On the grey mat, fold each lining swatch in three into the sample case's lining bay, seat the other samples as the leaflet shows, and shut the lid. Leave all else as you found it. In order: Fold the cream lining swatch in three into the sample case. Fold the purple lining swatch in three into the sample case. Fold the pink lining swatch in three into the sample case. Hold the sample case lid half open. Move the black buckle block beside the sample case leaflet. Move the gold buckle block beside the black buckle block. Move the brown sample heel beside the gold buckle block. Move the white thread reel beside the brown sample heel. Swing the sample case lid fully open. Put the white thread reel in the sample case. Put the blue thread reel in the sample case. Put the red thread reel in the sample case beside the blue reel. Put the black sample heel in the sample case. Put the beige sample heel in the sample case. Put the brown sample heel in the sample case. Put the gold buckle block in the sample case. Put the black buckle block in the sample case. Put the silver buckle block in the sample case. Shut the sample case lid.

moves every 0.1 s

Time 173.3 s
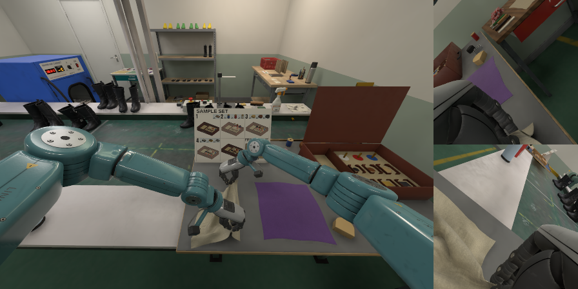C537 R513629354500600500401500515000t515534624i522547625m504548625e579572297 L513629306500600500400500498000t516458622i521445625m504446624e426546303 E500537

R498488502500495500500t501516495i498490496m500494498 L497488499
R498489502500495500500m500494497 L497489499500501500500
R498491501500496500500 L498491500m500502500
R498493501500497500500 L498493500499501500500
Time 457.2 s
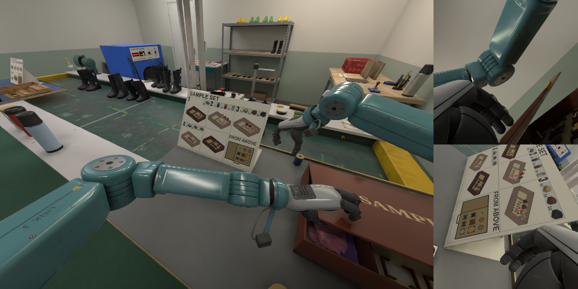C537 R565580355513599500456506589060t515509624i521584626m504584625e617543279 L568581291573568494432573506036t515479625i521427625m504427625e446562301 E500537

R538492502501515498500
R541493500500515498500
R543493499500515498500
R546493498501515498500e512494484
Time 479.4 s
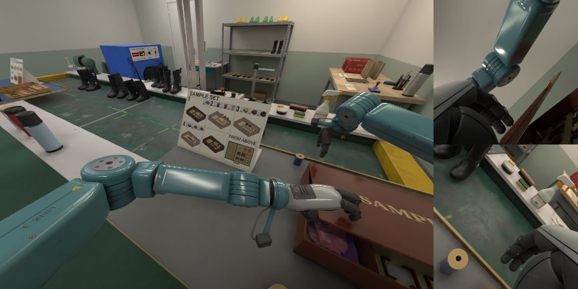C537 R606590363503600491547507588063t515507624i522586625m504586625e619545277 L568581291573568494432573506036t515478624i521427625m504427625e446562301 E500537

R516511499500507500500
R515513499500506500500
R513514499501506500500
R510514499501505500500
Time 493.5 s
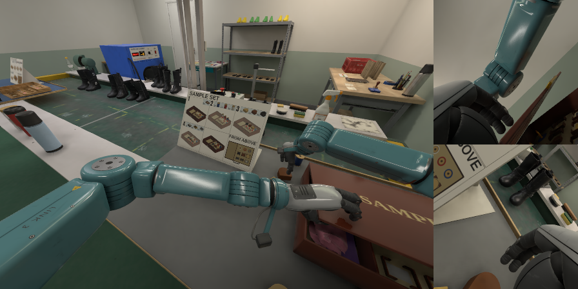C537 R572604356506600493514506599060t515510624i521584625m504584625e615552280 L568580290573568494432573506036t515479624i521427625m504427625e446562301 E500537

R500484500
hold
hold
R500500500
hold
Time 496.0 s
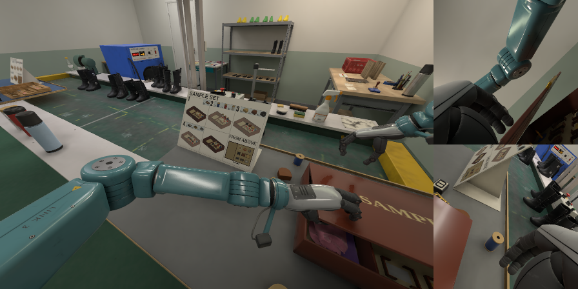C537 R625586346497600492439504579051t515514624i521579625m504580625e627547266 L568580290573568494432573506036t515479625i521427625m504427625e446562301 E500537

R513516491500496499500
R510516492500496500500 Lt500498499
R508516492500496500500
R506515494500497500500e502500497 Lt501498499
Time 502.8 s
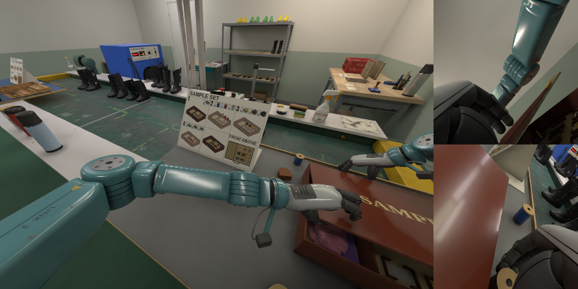C537 R631610341499600491432506573024t515528624i522566625m504569625e626554264 L568580290573568494432573506036t515479624i521427625m504427625e446562301 E500537

R500472500
R500471501
R501471501
R501473501500501500500
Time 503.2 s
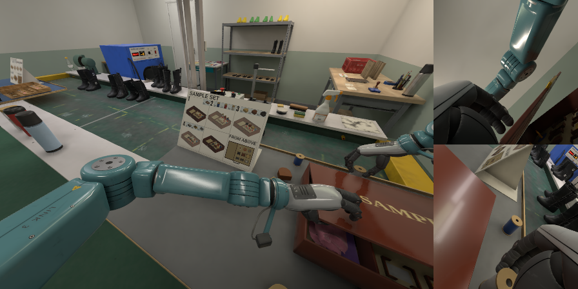C537 R631597342499600491432506573024t515528624i522566625m504569625e627550264 L568580290573568494432573506036t515479624i521427625m504427625e446562301 E500537

R498477503500502500500
R495481505500504500500
R486484509500506500500e501492499
R478485514501507500500
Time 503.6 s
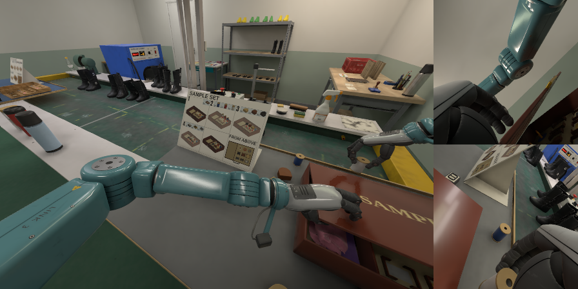C537 R629589344498600491436506577024t515528624i522566625m504569625e627547264 L568580290573568494432573506036t515479624i521427625m504427625e445562301 E500537

R470487518501507500500
R466490521500507500500 Lt500498499
R464494522500508501500
R464497521501509501500
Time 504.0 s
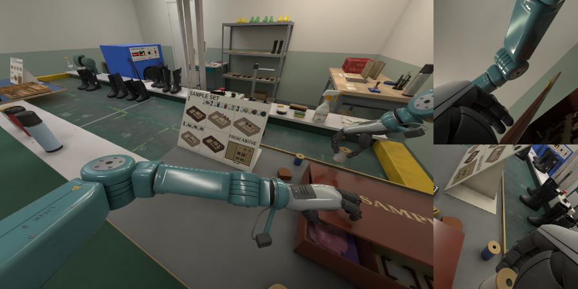C537 R615584352497600491445506584024t515528624i522566625m504569625e625546268 L568580290573568494432573506036t515478624i521427625m504427625e446562301 E500537

R462500521501510500500 Lt500499500
R460501523501511500500
R458502524500512500500e487497517
R459503523500512500500
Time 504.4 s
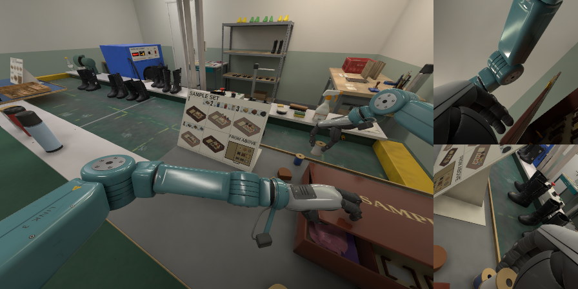C537 R598585362496600492460505591024t515528624i522566625m504569625e621546275 L568580290573568494432573506036t515478624i521427625m504427625e446562301 E500537

R463504520500511500500
R467505518500510501500
R474505516501509501500
R480507513501507500500
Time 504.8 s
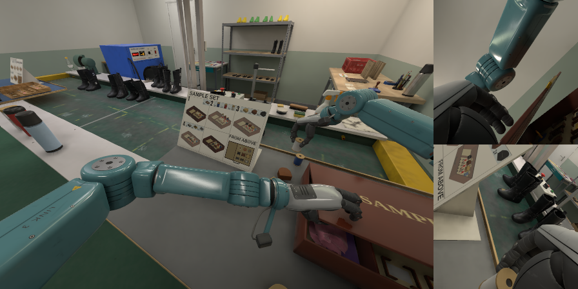C537 R583586370494600493474505596024t515528624i522566625m504569625e614546282 L568580290573568494432573506036t515478624i521427625m504427625e446562300 E500537

R484509511500505500500
R485511510500504500500
R488513509500504500500 Lt500499501
R490514508500504500500
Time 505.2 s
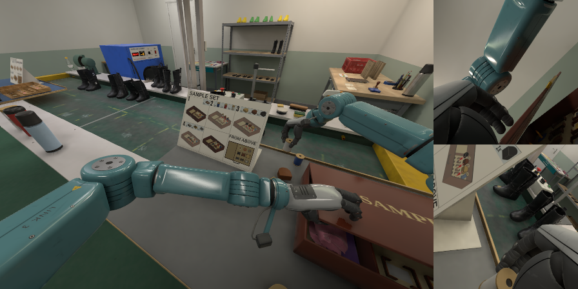C537 R577591375494600494481505598024t515528624i522566625m504569625e609547286 L568580290573568494432573506036t515479624i521427625m504427625e446562301 E500537

R492513507501503500500
R494513506501503500500
R496512504500503500500
R498511503 Lt500497499
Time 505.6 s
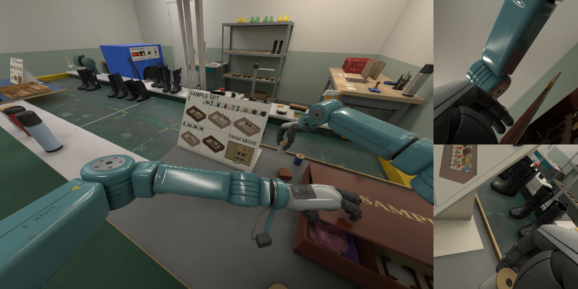C537 R574597377494600494486505599024t515528624i522566625m504569625e606550288 L568580290573568494432573506037t515480625i521427625m504427625e445562301 E500537

R499506502500501500500
hold
hold
R500505500
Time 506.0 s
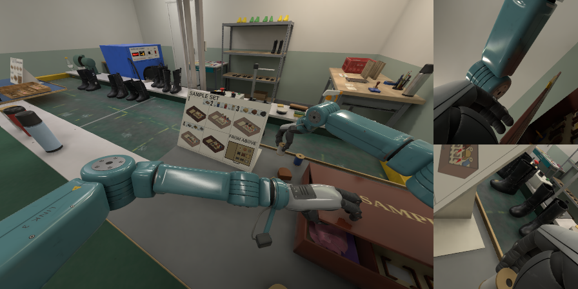C537 R574598378494600494487505599024t515528624i522566625m504569625e605550289 L568580290573568494432573506036t515478624i521427625m504427625e446562301 E500537

R501510500
R501515500
R500515500
R500510500
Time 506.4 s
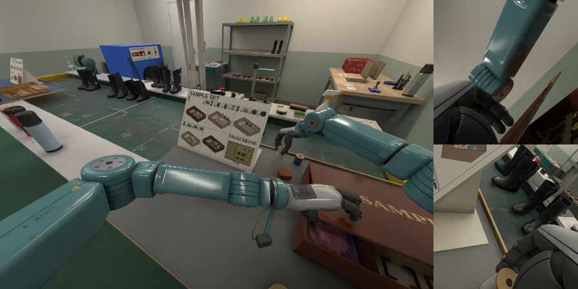C537 R574604378494600494487505599024t515528624i522566625m504569625e605553289 L568580290573568494432573506036t515478624i521427625m504427625e446562301 E500537

Lt500499500
hold
hold
R500501500t502514496m500494498
R500503500
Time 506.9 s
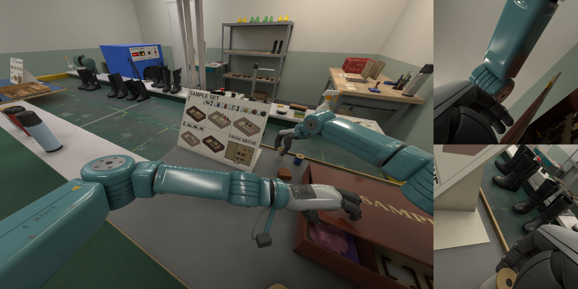C537 R574605378494600494487505599024t516528624i522566625m504569625e605554289 L568580290573568494432573506036t515479624i521427625m504427625e446562301 E500537

R500505500
R500506499
R500506499
R500506500e499498501
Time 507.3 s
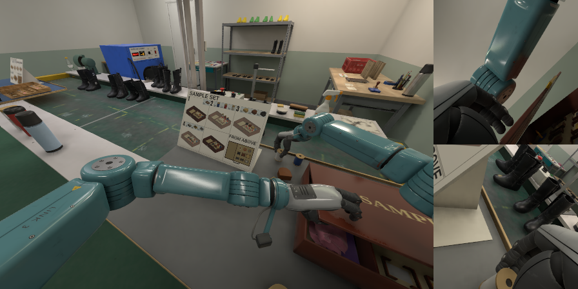C537 R574608378494600494487505599024t516528624i522566625m504569625e605555289 L568580290573568494432573506036t515479624i521427625m504427625e446562301 E500537

R500506500e499498502
R500505500e499502501
R500506500499500499500e498503501
R500505500
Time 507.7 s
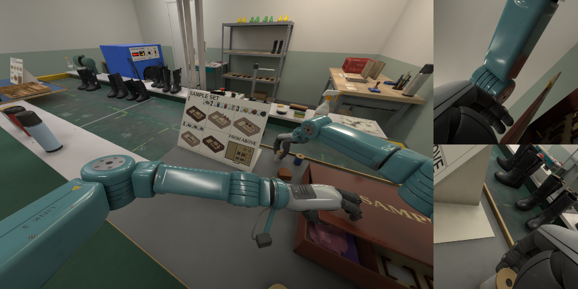C537 R574610378494600493487506599024t516528624i522566625m504569625e604555289 L568580290573568494432573506036t515479624i521427625m504427625e446562300 E500537

R499505500500500500500
hold
hold
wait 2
Rt501510497i499494499m500496499
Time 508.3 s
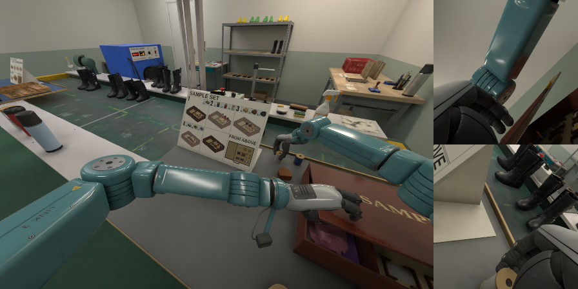C537 R574611378494600494487505599024t516528624i522566625m504569624e604555289 L568580290573568494432573506036t515479624i521427625m504427625e446562301 E500537

Rt500503500i500498500m500499500
Rt500499500i500501500m500501500
Rt500499500i500501500m500502500
Rt500499500i500502500m500502500
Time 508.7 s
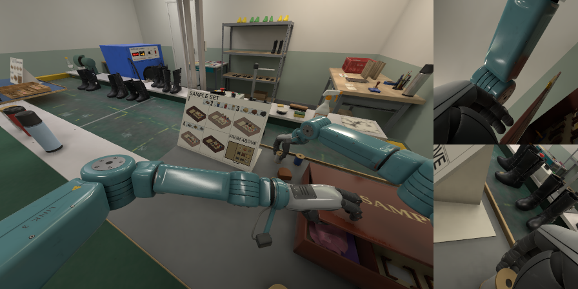C537 R574611378494600494487505599028t516526624i522567625m504570625e604555289 L568580290573568494432573506036t515479624i521427625m504427625e446562301 E500537

Rt500499500i500502500m500502500
hold
Rt500498500
Rt500496500i500503500m500501500
Rt500495500i500504500
Rm500501500 Lt500498501
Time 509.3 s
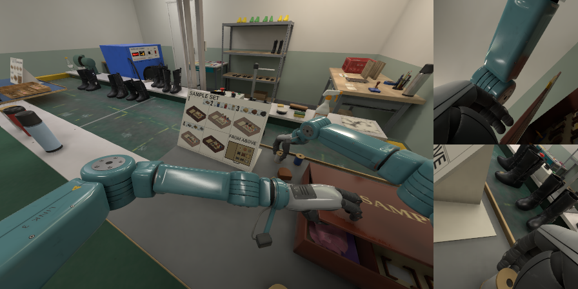C537 R574611378494600494487506599034t516522624i522571625m504572625e604555289 L568580290573568494432573506036t515479624i521427625m504427625e446562301 E500537

hold
Rt500497500i499503500m500503500
hold
Lt501497499
Ri500501500
Rt500497500i500503500m500503500
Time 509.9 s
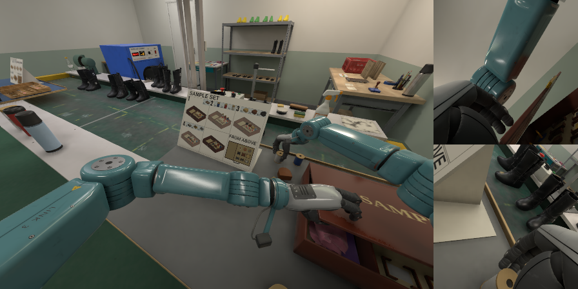C537 R574611378494600494487506599042t515518624i521575625m504576625e604555289 L568580290573568494432573506036t515478625i521427625m504427625e445562301 E500537

hold
hold
Lt500499500
R501499500t500499500
R501496500
